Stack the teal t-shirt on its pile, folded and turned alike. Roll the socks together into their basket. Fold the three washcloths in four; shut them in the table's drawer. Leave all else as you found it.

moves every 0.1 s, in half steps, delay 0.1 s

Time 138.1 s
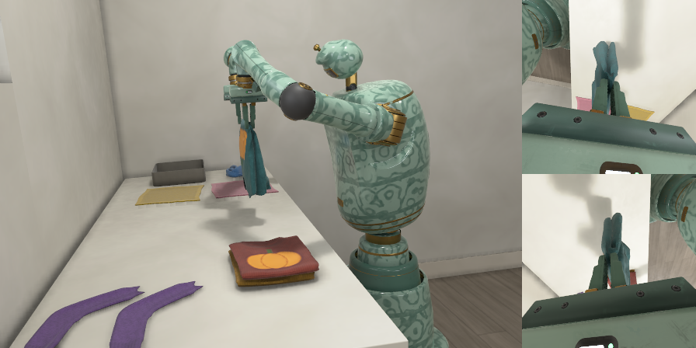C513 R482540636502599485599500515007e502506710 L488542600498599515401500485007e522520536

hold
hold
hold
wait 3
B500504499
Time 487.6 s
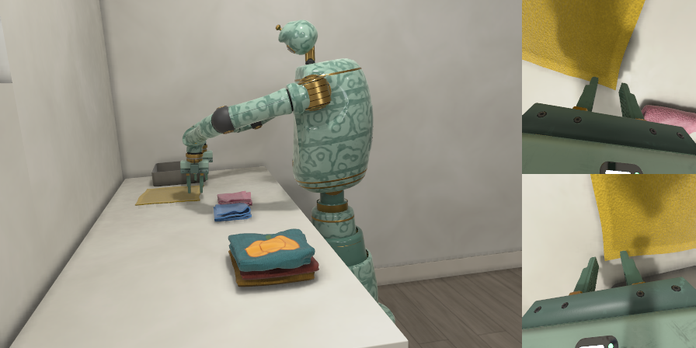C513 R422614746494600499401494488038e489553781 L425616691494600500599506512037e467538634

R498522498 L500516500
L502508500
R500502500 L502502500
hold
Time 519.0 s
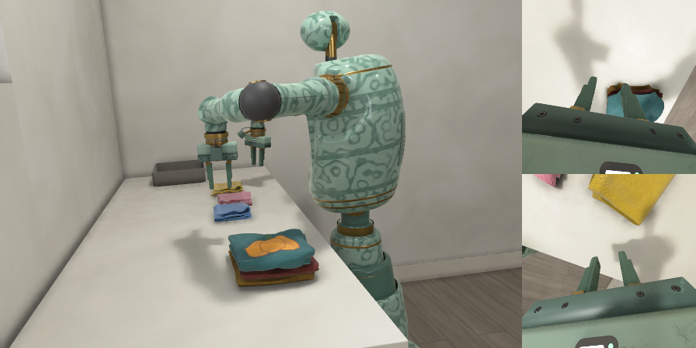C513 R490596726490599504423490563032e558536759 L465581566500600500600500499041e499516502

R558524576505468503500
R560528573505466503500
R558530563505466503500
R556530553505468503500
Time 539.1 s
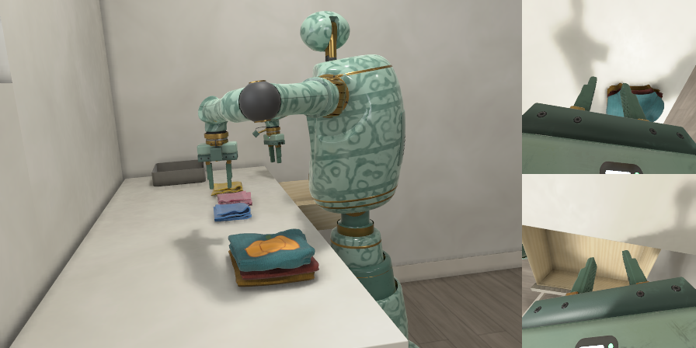C513 R506600757501600494450506586045e575525762 L465581566500600500600500499041e498516502

R412500462494518499500e413510490
R412500462496516500500e416508485
R412500460494516499500e412508478
R412504458493518496500
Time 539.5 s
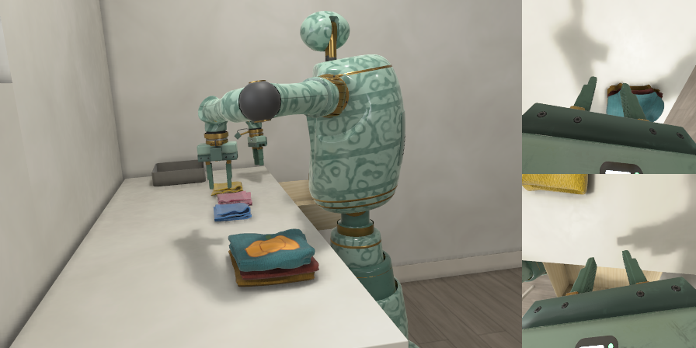C513 R487600749502599489462511592045e556528760 L465581566500600500600500499041e498516502

R413508459491518496500
R412512456490518497500
R415514455492518498500
R417516456492518498500
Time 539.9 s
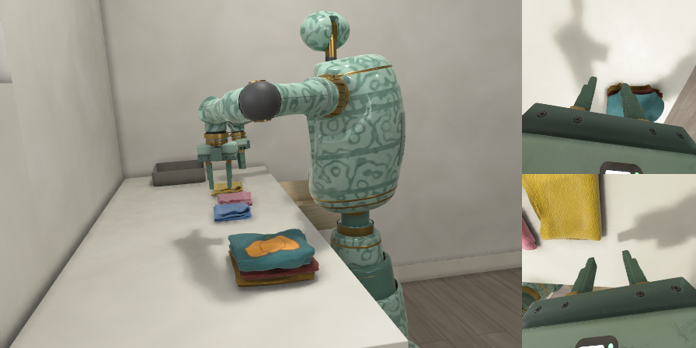C513 R468602740504598482475519595045e536531752 L465581566500600500600500499041e498516502

R433514464495514497500
R456510476496510498500
R479504489
R495500497499502502500
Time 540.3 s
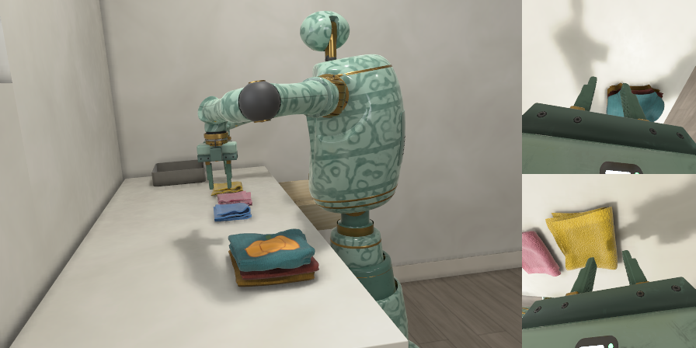C513 R454605732505597476485524596045e522534742 L465581566500600500600500499041e498516502

hold
hold
R500506500
R499516497500502500500
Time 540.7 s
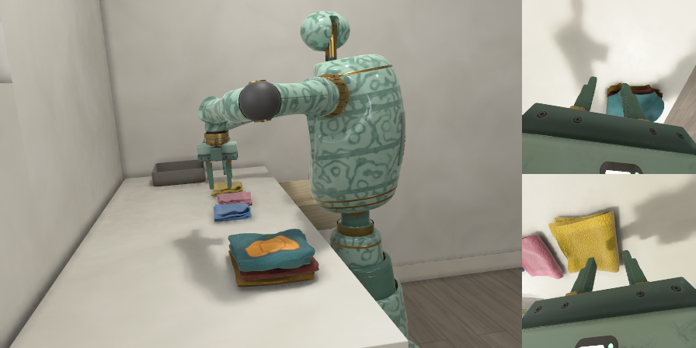C513 R453605731504597476486524596045e521535741 L465581566500600500600500499041e498516502

R498526495500504500500
R498530495500506500497
R498532495502506501500
R498532495501506503500
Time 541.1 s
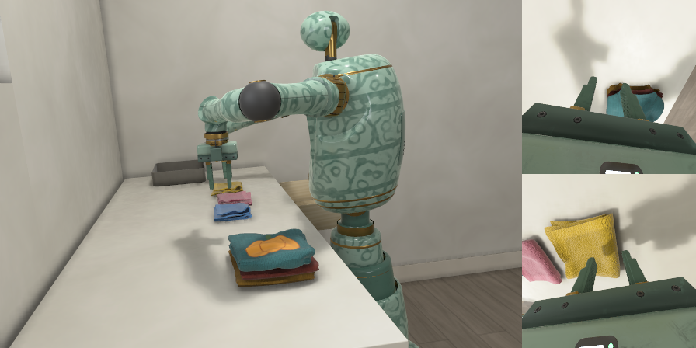C513 R453610731503597476488525596042e520537739 L465581566500600500600500499041e498516502

R500526496499506502500
R499516497500504500500
hold
R500502500
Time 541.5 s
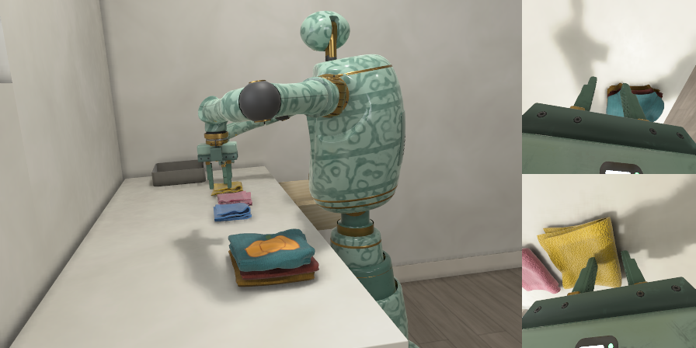C513 R452616730502597476492524597042e520540738 L465581566500600500600500499041e498516502

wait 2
R501500498
hold
R501502498
R501504498
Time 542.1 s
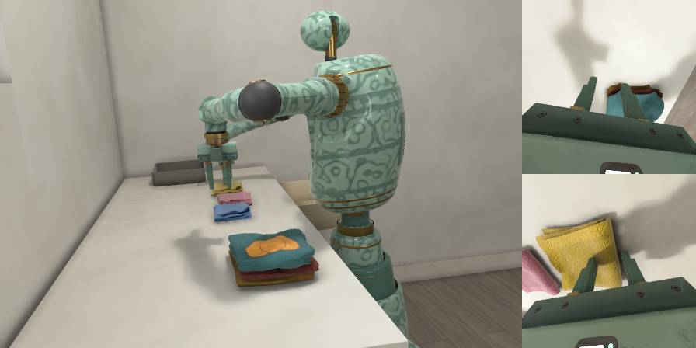C513 R452616730502597476492524597042e520541738 L465581566500600500600500499041e498516502

R501504498
R501504498
hold
R501504498
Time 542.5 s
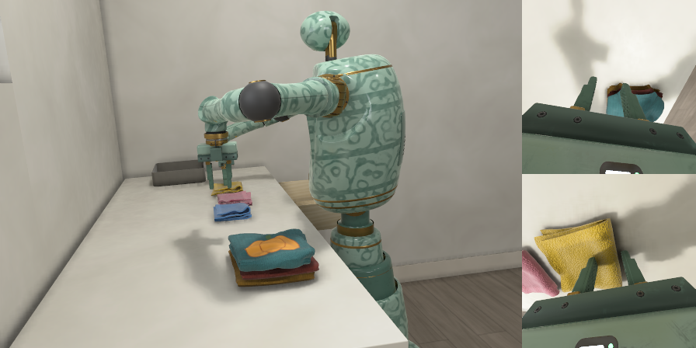C513 R452617729502597476492524597042e519541737 L465581566500600500600500499041e498516502

hold
R501504498
R500504500500500500494
R501502498
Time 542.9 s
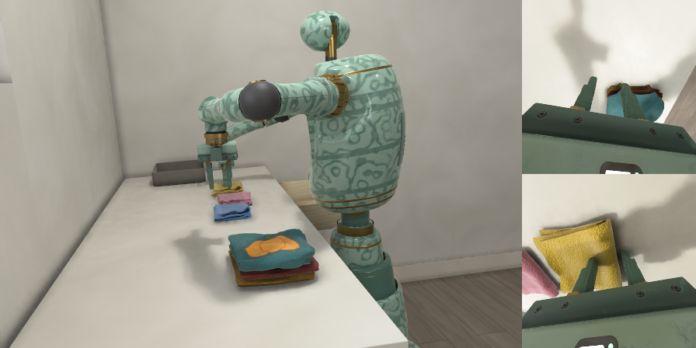C513 R452618729502597476492524597040e519542737 L465581566500600500600500499041e498516502

R502502496500500500496
R502502496
R502502496500500500495
R503502495
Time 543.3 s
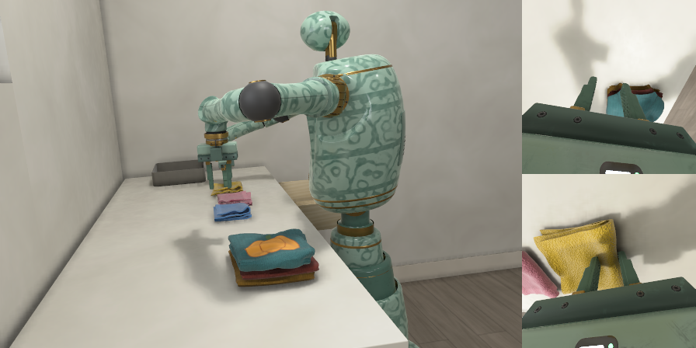C513 R452619728502597476492524597027e519542737 L465581566500600500600500499041e498516502

R503502495500500500495
R501502494
R500502496500500500494
R500502496
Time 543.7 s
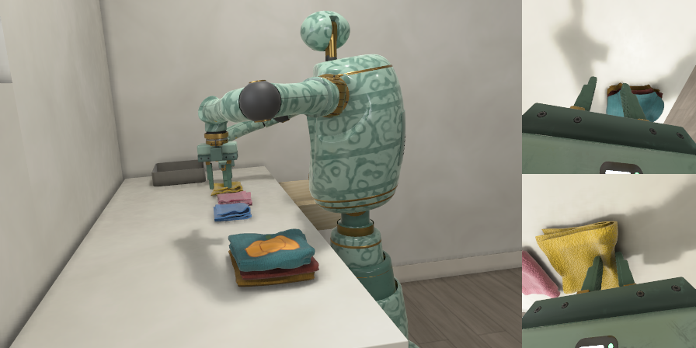C513 R452618727502597476492525597019e519542737 L465581566500600500600500499041e498516502

R502504496500500500493
R503504495
R502504496500500500492
R501504494500500500492
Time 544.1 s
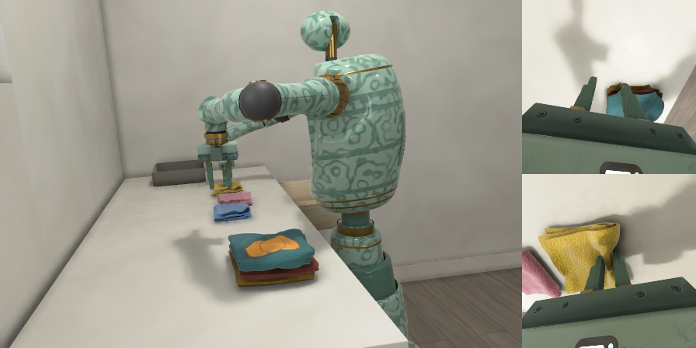C513 R452618726502597475492525597013e520542737 L465581566500600500600500499041e498516502

R502504492502500501493
R503502495502500501493
R502502496500500500494
hold
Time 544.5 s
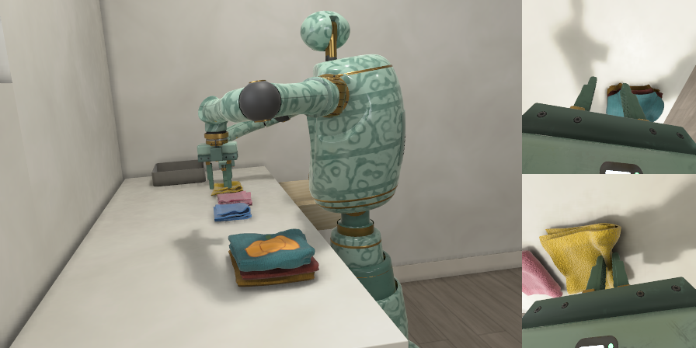C513 R452618726501597476493524597012e520542738 L465581566500600500600500499041e498516502

R501504498
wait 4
R503486495503498499500
R504468488507498499500
R502448487512498499500
